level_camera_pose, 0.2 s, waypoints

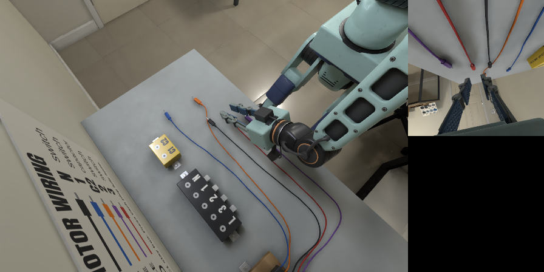R 73 563 315, -54 57 62, -75 0 -66, 30. Camera 620, -2 92 39, 100 2 0
R518641329446557562425500434030

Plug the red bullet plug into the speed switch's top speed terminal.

R518646329446557562425500434030
